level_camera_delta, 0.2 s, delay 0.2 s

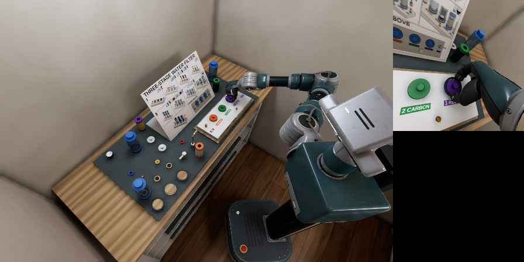R 202 876 851, -1 100 0, -39 0 92, 41, tips 15 19 124, 24 75 125, 6 75 125, -10 40 66, -21 39 59. Base. Camera 954, 0 82 57, 100 0 0

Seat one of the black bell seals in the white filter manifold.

R499509500500500500501t500500500i500500500m500500500r501500500l500500500 B500500500
